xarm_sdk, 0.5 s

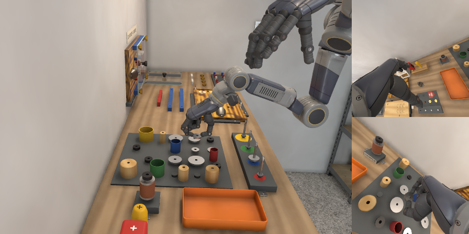R 524 -263 108, 1 0 -100, 97 -23 1, 12, tips 18 27 107, 17 65 108, 6 45 63, -10 43 56, -22 42 51. L 506 106 461, 0 0 -100, -100 0 0, 96, tips 15 12 123, 21 -106 124, 4 -106 125, -13 -107 122, -28 -104 102. Base. Camera 821 569 574, -24 -88 -41, -97 24 4
right.set_servo_cartesian([523.8, -263.1, 108.0, 179.5, 0.0, 76.9])
right.set_gripper_position(110)
right.move_thumb(17.9, 27.4, 106.8)
right.move_index(17.4, 64.6, 108.3)
right.move_middle(6.4, 45.0, 62.8)
right.move_ring(-9.8, 43.0, 55.7)
right.move_little(-22.1, 42.1, 50.6)
left.set_servo_cartesian([506.1, 105.6, 461.1, 179.8, 0.1, -90.0])
left.set_gripper_position(850)
left.move_thumb(15.1, 12.0, 123.1)
left.move_index(21.1, -105.7, 124.2)
left.move_middle(4.0, -106.2, 125.3)
left.move_ring(-12.5, -106.9, 121.5)
left.move_little(-28.1, -104.4, 102.2)
base.move(0.0, 0.0, 0.0)

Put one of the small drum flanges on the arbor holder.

right.set_servo_cartesian([425.3, -183.3, 106.8, 180.0, 0.2, 82.9])
right.set_gripper_position(0)
right.move_thumb(17.4, 34.2, 103.1)
right.move_index(19.0, 55.8, 104.1)
right.move_middle(6.3, 44.5, 63.5)
right.move_ring(-9.9, 42.4, 56.0)
right.move_little(-21.5, 41.7, 50.9)
left.set_servo_cartesian([506.0, 105.8, 461.0, 179.8, 0.1, -90.0])
